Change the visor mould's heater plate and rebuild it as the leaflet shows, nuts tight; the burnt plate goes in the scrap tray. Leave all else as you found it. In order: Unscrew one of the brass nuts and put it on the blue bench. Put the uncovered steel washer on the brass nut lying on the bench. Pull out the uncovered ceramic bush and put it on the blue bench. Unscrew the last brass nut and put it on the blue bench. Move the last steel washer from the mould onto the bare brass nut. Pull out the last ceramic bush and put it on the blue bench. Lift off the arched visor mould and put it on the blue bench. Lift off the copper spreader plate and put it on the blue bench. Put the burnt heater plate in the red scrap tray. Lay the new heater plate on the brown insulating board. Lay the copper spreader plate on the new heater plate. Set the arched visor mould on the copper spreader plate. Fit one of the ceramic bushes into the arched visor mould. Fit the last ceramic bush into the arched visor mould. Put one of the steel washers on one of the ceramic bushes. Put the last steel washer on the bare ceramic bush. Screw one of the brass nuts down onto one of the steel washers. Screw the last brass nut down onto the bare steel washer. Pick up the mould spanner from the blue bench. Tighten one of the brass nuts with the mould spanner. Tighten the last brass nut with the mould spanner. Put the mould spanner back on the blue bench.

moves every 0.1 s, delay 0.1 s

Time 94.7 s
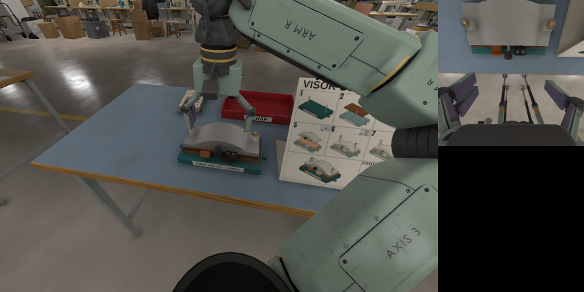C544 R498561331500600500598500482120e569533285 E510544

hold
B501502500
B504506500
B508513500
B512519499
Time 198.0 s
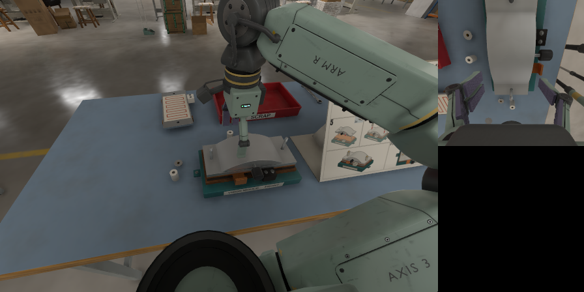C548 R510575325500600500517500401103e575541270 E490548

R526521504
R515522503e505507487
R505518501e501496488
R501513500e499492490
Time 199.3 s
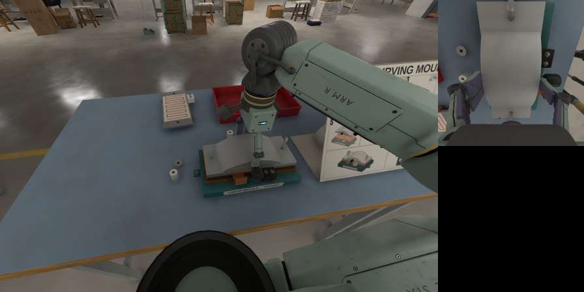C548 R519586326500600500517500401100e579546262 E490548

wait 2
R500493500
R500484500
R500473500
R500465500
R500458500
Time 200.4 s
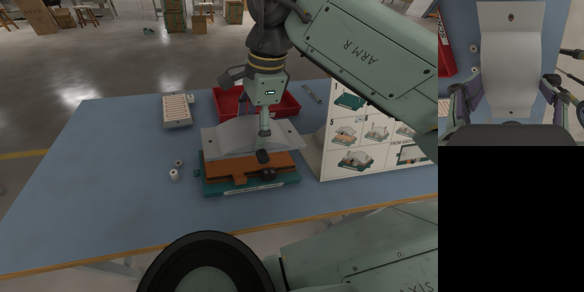C548 R518567326500600500517500401100e576540265 E490548

R458491485e492495524
R450496482e489493527
R447496481e485491531
R445496480e480487533
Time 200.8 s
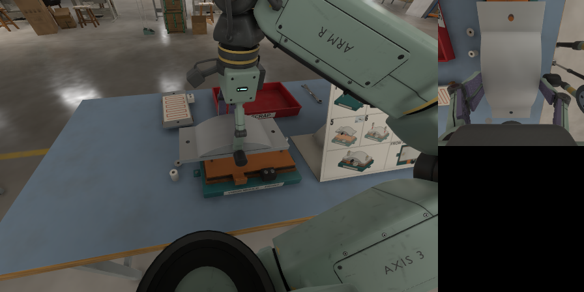C548 R503565321500600500516500401100e573539274 E490548

R444496480e475488538
R445496480e471484535
R445496480e468480530
R445495480e463484536
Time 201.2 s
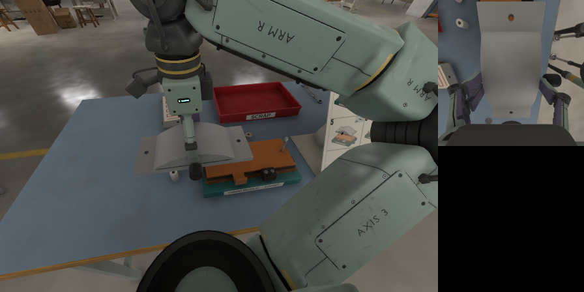C548 R481565313500600500516500401100e563534288 E490548

R445496480e456495548
R446497481e450504554
R446500481e445505549
R446505481e443505542
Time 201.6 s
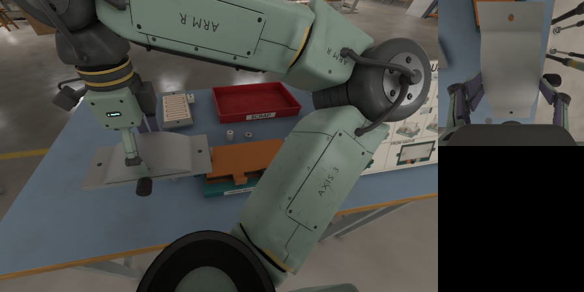C548 R459565305501600501516500401100e545530306 E490548

R448513482e444506535
R454524484e448514533
R462534486e458516526
R471543489e467524524
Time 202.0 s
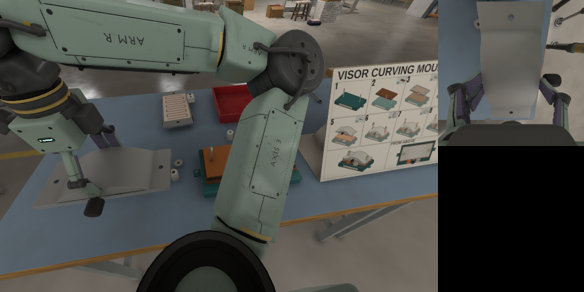C548 R439571298500600501516501401100e523533321 E490548

R481546493499499500500e476530521
R491543497
R496535499
R500522499
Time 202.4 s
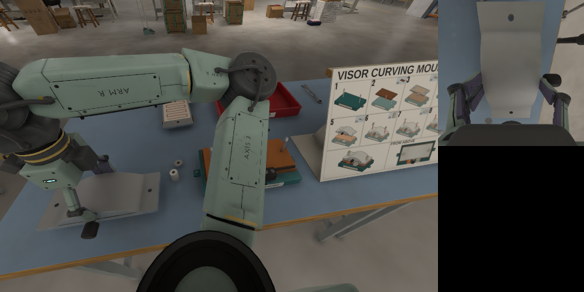C548 R429591294500600500517500402100e512544330 E490548

R501512499
R501503500
hold
hold
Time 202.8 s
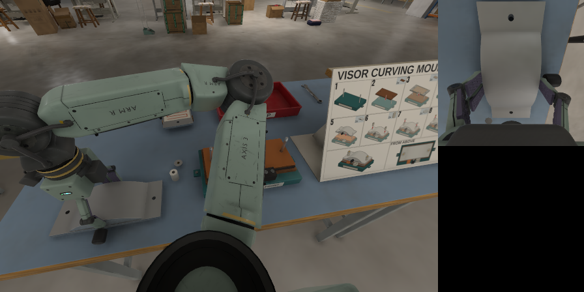C548 R429599294500600500518500402100e512547331 E490548

hold
R500500500500500500510
R500500500500500500503
hold
hold
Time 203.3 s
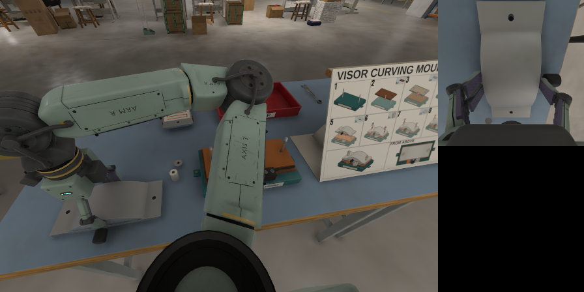C548 R429599294500600500517500402103e511547331 E490548

hold
hold
hold
R500491500
R501480500500500500513
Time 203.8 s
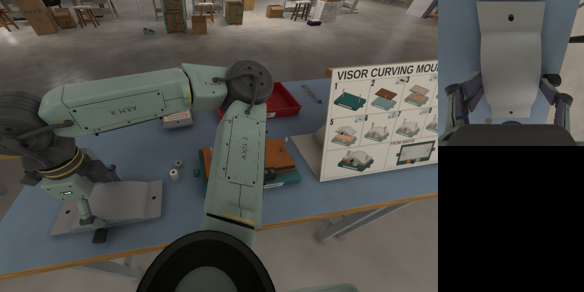C548 R429599294500600500517500402103e511547331 E490548

R508471503
R518469506
R533478512
R546490517
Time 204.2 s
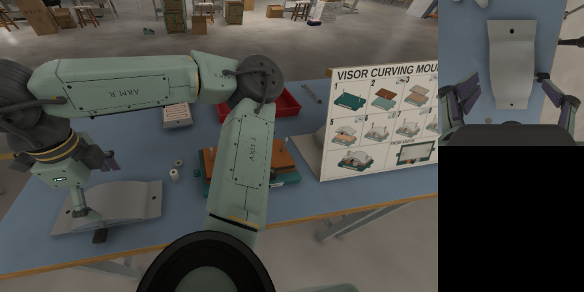C548 R434588296500600500517500402116e515544329 E490548

R553498519e560515482
R557500520e566509471
R558500520e567502460
R557501520e563500453
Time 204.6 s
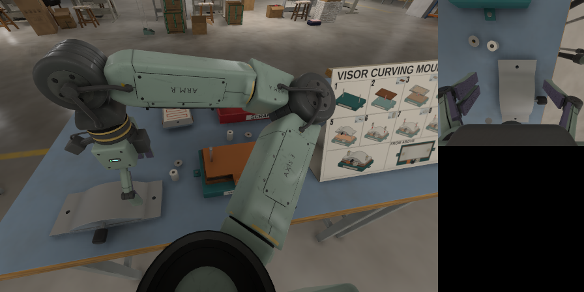C548 R456587304499600500517500402116e539549322 E490548

R556500520e556502450
R556500520e551499444
R557500521e545496439
R557500521e537495439
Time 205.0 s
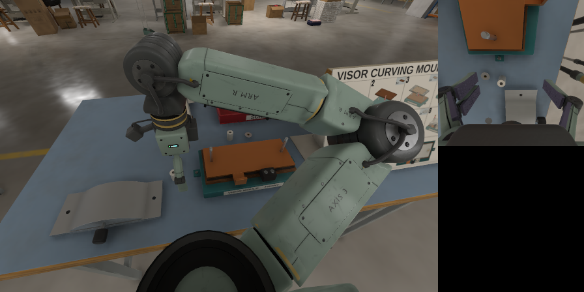C548 R476587311499600499518500402116e563550301 E490548

R557500521e530497442
R556500520e522496446
R556500520e517500454
R554500520501501499500e512497458
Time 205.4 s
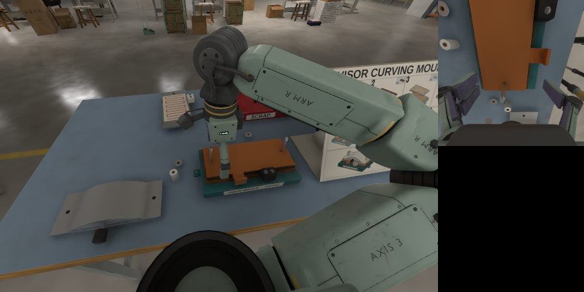C548 R502587320499600499518499402116e576549278 E490548

R543500516e507498471
R531502511e504500482
R515510506
R505519503
